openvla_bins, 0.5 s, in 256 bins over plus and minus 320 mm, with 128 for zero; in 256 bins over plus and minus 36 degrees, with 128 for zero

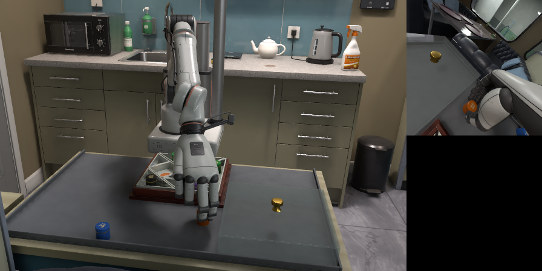R 1 191 997, -2 93 36, 16 35 -92, 28, tips 21 40 177, 34 88 178, 9 90 178, -14 57 93, -30 55 84. Base. Camera 1363, 2 -93 -36

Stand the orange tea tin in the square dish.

127 122 129 128 128 128 23 128 129 128 128 127 128 128 128 128 128 128 125 128 129 126 128 128 128
